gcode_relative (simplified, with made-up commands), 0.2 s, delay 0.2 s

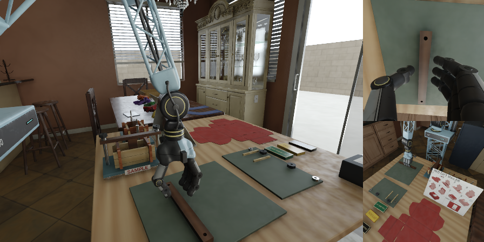R 586 -98 61, 0 -1 -100, 100 7 0, 44, tips 0 -34 176, 30 32 178, 0 33 178, -30 32 178. Base. Camera 411 -573 439, 37 88 -29, 92 -40 -4

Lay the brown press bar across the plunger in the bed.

G91 G1 X0.4 Y1.1 Z-11.1 A0.0 B0.0 C0.0 S43.9
